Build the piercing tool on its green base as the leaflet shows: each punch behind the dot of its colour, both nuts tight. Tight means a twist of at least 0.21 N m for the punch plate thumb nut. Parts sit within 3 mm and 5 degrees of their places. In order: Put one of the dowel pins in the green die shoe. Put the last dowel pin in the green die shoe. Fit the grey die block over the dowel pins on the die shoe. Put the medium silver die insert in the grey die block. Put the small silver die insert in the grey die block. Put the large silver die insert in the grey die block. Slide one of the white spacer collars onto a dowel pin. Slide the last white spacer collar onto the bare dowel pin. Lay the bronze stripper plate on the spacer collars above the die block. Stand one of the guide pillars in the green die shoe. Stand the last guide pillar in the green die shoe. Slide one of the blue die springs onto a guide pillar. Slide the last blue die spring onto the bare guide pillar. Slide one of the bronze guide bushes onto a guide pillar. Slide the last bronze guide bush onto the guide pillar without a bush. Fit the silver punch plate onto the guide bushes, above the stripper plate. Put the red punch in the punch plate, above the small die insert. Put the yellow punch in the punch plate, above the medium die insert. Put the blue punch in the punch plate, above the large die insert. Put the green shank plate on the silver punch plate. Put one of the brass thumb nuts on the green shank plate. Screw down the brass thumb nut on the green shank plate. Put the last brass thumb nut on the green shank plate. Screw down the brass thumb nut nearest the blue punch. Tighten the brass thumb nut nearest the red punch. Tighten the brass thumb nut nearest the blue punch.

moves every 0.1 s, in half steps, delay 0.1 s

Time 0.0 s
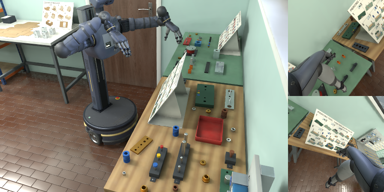C535 R462647582500600500578500438096t515488623i521606624m504606625r487607622l472604602e376637572 L546664665500600500421500562096t515512623i521394624m504394625r487393622l472396602e534653752

hold
R500496500 L500496500
R500488500e500490500 L500488500e500490500
R500478500e500478500 L500478500e500478500
R498468501e500466500 L500468500e500466500
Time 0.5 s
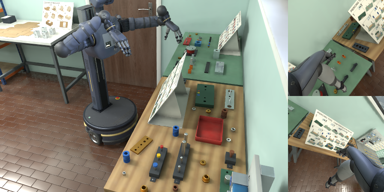C535 R462645582500600500578500438096t515488623i521606624m504606625r487607622l472604602e376636572 L546662665500600500421500562096t515512623i521394624m504394625r487393622l472396602e534652752

R498460501e500460500 L498460501e500460500
R500452500e503456500 L498452501e500456497
R500450500e503454500 L500450500e500454497
R500452500e503454500 L500452500e500454497
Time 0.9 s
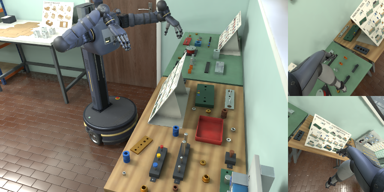C535 R462635582500600500578500438096t515488623i521606624m504606625r487607622l472604602e376627572 L546653665500600500421500562096t515512623i521394624m504394625r487393622l472396602e534644751

R500454500e501454502 L500454500e500454500
R500458500e500460500 L500460500e500460500
R498460501e500462500 L500460500e500462500
R500462500e500462500 L500462500e500462500
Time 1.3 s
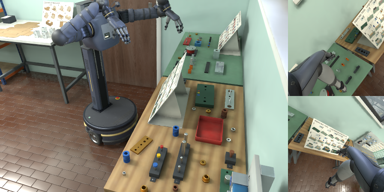C535 R462625582500600500578500438096t515488623i521606624m504606625r487607622l472604602e376617572 L546643665500600500421500562096t515512623i521394624m504394625r487393622l472396602e534634751

R500464500e500462500 L498464501e500462500
R500464500e499462498 L498464501e501462502
R498458501e500458500 L500458500e500458500
R498456501e500458500 L500456500e500458500
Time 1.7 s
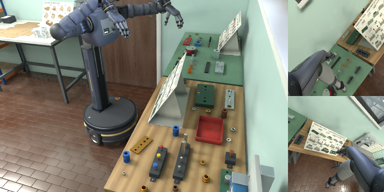C535 R462617582500600500578500438096t515488623i521606624m504606625r487607622l472604602e376609572 L546634665500600500421500562096t515512623i521394624m504394625r487393622l472396602e534626751

R500458500e500458500 L500458500e500458500
R500458500e500458500 L500458500e500458500
R500460500e500458500 L500460500e500460500
R500460500e500458500 L500458500e500458500
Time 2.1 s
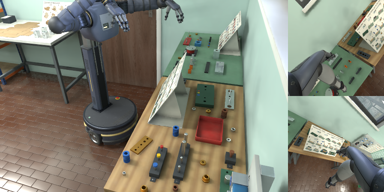C535 R462607582500600500578500438096t515488623i521606624m504606625r487607622l472604602e376600572 L546625665500600500421500562096t515512623i521394624m504394625r487393622l472396602e534616751

R500458500e500458500 L500458500e500456500
R500458500e500458500 L500458500e500458500
R500464500e497460500 L498464501e500462503
R500472500e494466499 L498474501e499466506
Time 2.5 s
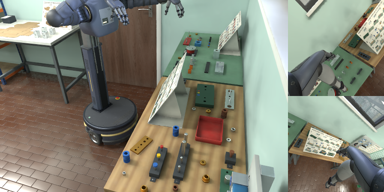C535 R462598582500600500578500438096t515488623i521606624m504606625r487607622l472604602e376590572 L546616665500600500421500562096t515512623i521394624m504394625r487393622l472396602e534607751

R500484500e497480500 L500484500e502478503
hold
hold
R500498500
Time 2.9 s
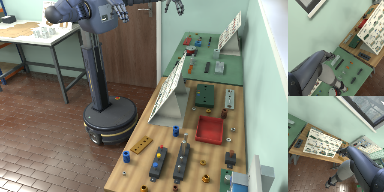C535 R462596582500600500578500438096t515488623i521606624m504606625r487607622l472604602e376586572 L546613665500600500421500562096t515512623i521394624m504394625r487393622l472396602e534602752

hold
hold
B500500498
B500500490
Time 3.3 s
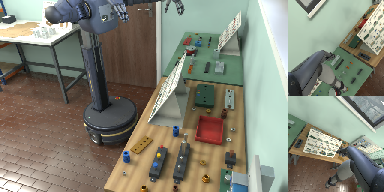C535 R462596582500600500578500438096t515488623i521606624m504606625r487607622l472604602e376586572 L546613665500600500421500562096t515512623i521394624m504394625r487393622l472396602e534602752

B500500477
B500500462
R495500497 L496498495 B500500449
B500500439
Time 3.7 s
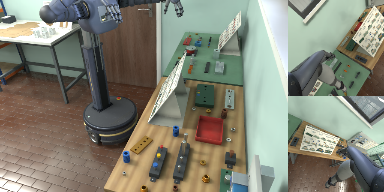C535 R451596578500600500573500432096t515488623i521606624m504606625r487607622l472604602e367585574 L543613653500600500427500568096t515512623i521394624m504394625r487393622l472396602e537602743

B500500433
R497498500 L499500499 B500500429
B500500429
B500500431
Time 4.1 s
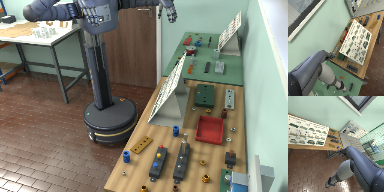C535 R423596571500600500557500418096t515488623i521606624m504606625r487607622l472604602e341586584 L528613625500600500443500582096t515512623i521394624m504394625r487393622l472396602e541602716

L499498502 B500500437
B500500446
R502500501 B500500458
B500500471
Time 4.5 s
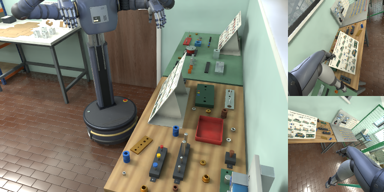C535 R399596569500600500543500410096t515488623i521606624m504606625r487607622l472604602e318586599 L512613606500600500457500590096t515512623i521394624m504394625r487393622l472396602e540602689

L505500502 B500500485
R506498500 L507500505 B502500496
B508500501
R504500500 B515500501
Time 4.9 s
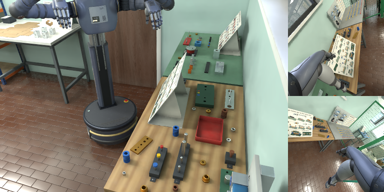C535 R392595569500600500538500407096t515488623i521606624m504606625r487607622l472604602e313586604 L507613600500600500462500593096t515512623i521394624m504394625r487393622l472396602e539602681

B523500501
B531500501
B538500500
B544500500
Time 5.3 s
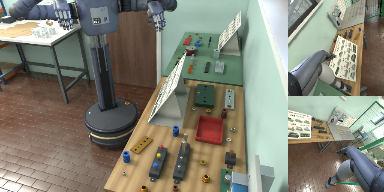C535 R397595559500600500538500407096t515488623i521606624m504606625r487607622l472604602e317585594 L511613590500600500462500593096t515512623i521394624m504394625r487393622l472396602e543602673

B550500501
B555500501
B559500501
L500502496 B563500500
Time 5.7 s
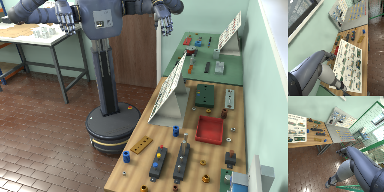C535 R406595538500600500538500407096t515488623i521606624m504606625r487607622l472604602e325585574 L520613569500600500462500592096t515512623i521394624m504394625r487393622l472396602e551602653

B567500500
B569500501
B570500501
R500500500 B570500501
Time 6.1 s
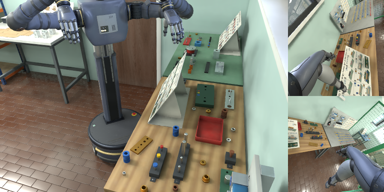C535 R418596510500600500538500408096t515488623i521606624m504606625r487607622l472604602e336585547 L532613541500600500462500592096t515512623i521394624m504394625r487393622l472396602e562602626

B570500501
B569500501
B567500500
B564500500
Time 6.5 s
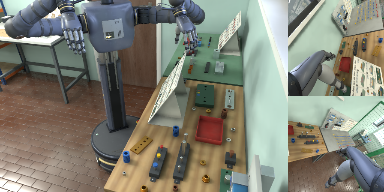C535 R430596482500600500538500408096t515488623i521606624m504606625r487607622l472604602e348585519 L544613513500600500462500592096t515512623i521394624m504394625r487393622l472396602e574602598

B560500501
B555500501
B550500500
B544500500
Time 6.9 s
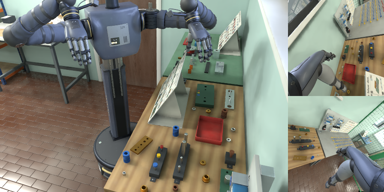C535 R440596457500600500538500408096t515488623i521606624m504606625r487607622l472604602e359586494 L554613489500600500461500592096t515512623i521394624m504394625r487393622l472396602e584602573

B538500500
B531500500
B524500500
B516500501
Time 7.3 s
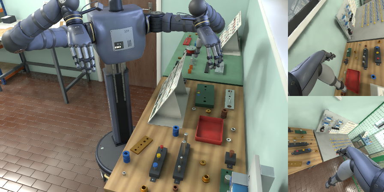C535 R446596443500600500538500408096t515488623i521606624m504606625r487607622l472604602e365585478 L560613474500600500461499592096t515512623i521394624m504394625r487393622l472396602e591602558

B508500500
B502500502
B500500509
B500500521
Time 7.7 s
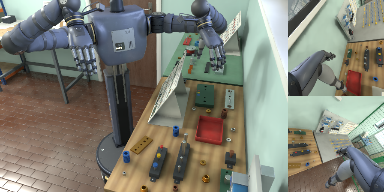C535 R448596440500600500539500408096t515488623i521606624m504606625r487607622l472604602e367586473 L561613472500600500461500592096t515512623i521394624m504394625r487393622l472396602e593602554

R504500500 L504500502 B500500532
B500500542
B500500550
L503500504 B500500558
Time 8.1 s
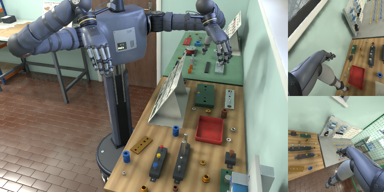C535 R463596440500600500548500413096t515488623i521606624m504606625r487607622l472604602e377585466 L572613484500600500451500587096t515512623i521394624m504394625r487393622l472396602e594602566

R501498503 B500500565
B500500570
L502500501 B500500574
B500500577
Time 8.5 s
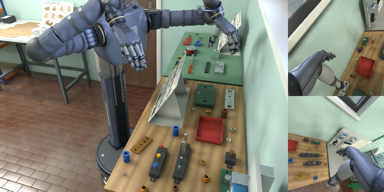C535 R490596444500600500565500424096t515488623i521606624m504606625r487607622l472604602e401585452 L589613510500600500435500576096t515512623i521394624m504394625r487393622l472396602e594602593

B500500578
B500500578
B500500576
B500500573
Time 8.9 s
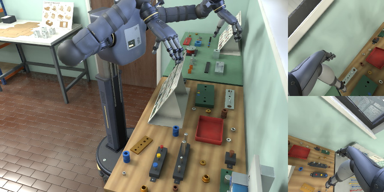C535 R522596456500600500581500442096t515488623i521606624m504606625r487607622l472604602e432585443 L602613543500600500419500558096t515512623i521394624m504394625r487393622l472396602e587602625

B500500568
B500500562
B500500555
R497500499 B500500546
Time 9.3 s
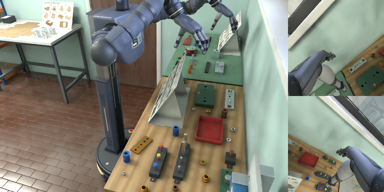C535 R543596470500600500590500457096t515488623i521606624m504606625r487607622l472604602e461585440 L606613570500600500409500542096t515512623i521394624m504394625r487393622l472396602e574602651

B500500536
R497500497 L499500496 B500500526
B500500516
R497500497 L498500494 B500500507
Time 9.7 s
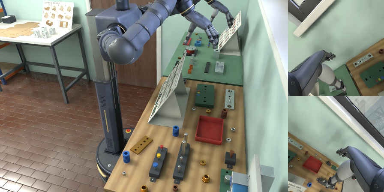C535 R555595481500600500595500469096t515488623i521606624m504606625r487607622l472604602e477585442 L606613588500600500405500531096t515512623i521394624m504394625r487393622l472396602e565602664

L499498496
R499500498
hold
hold
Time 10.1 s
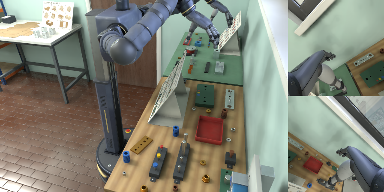C535 R555596481500600500595500469096t515488623i521606624m504606625r487607622l472604602e478585442 L605613589500600500405500530096t515512623i521394624m504394625r487393622l472396602e564602666

hold
E489509
E464530
E434555
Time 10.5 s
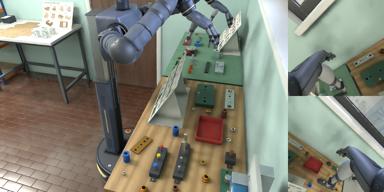C535 R556596481500600500595500469096t515488623i521606624m504606625r487607622l472604602e478586442 L605613589500600500405500530096t515512623i521394624m504394625r487393622l472396602e564602665

E413573
E413573
E435555
hold
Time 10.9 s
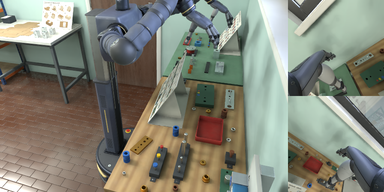C535 R555596481500600500595500469096t515488623i521606624m504606625r487607622l472604602e478586442 L605613589500600500405500530096t515512623i521394624m504394625r487393622l472396602e564602665

hold
hold
hold
hold
hold
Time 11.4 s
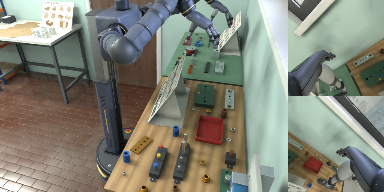C535 R555596481500600500595500469096t515488623i521606624m504606625r487607622l472604602e478586442 L605613589500600500405500530096t515512623i521394624m504394625r487393622l472396602e564602665

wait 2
Ri501500500r500489501l500498501
Ri502500500m501500500r500458494l502476507
Ri502500500m502500500r502437467l506446496
Rm502500500r503449447l507439468
Rr502476456l505461455
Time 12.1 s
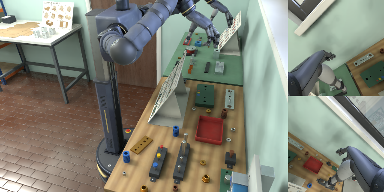C535 R555596481500600500595500469096t515488623i523605624m505606625r488551603l476563606e478586442 L605613589500600500405500530096t515512623i521394624m504394625r487393622l472396602e564602665

Rr501496479l501489465
Rl500501483
Rr500500498
Rr500501496l501500497e494494500
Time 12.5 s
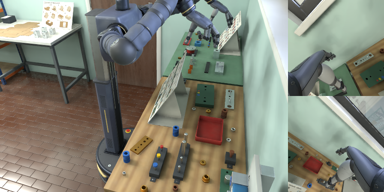C535 R555596481500600500595500469096t515488623i523606624m506606625r490539570l478539562e478586442 L605613589500600500405500530096t515512623i521394624m504394625r487393622l472396602e564602665

Re484480501
Rr500500498e477470502
Rr500500499e476468504
Re477468505
